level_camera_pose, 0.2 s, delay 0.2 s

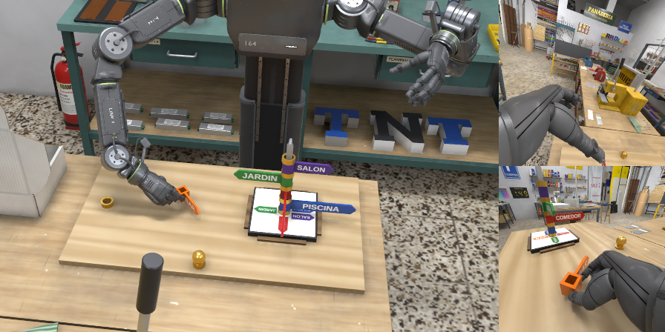R -163 1102 1200, 52 76 39, 61 -1 -79, 13, tips 15 20 104, 13 55 105, 5 37 53, -9 35 48, -18 35 43. L 343 658 1083, -82 55 -15, -18 0 98, 81, tips 13 10 103, 18 -89 104, 3 -89 105, -11 -90 102, -24 -88 86. Base. Camera 1154, 2 64 77, 100 -3 0
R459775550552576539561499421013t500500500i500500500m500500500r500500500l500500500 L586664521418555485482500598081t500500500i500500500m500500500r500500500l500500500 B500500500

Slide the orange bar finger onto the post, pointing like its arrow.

R457779550549576544567499426000t502529489i505473487l500500499
